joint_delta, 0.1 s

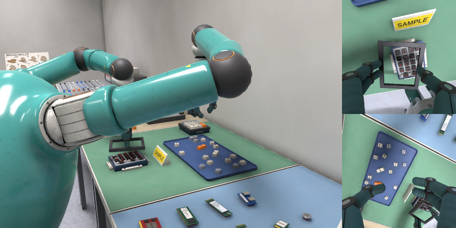R joints 123 85 -69 105 109 -102 -132, 488 -273 173, 0 0 -100, -100 -6 0, 51, tips 0 -35 132, 12 33 133, -12 33 133. L joints 132 38 -78 114 -76 85 -25, 363 -41 78, 0 0 -100, -63 -78 0, 75, tips 0 47 146, 12 -45 147, -12 -45 147. Torso joints 343. Base. Camera -238 -799 417, 71 65 -26, 67 -74 -3

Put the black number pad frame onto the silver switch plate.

R500499499500500500500499t500500500i500500500m500500500 L508458486498492477661485t500491500i500507500m500508500 B500500500
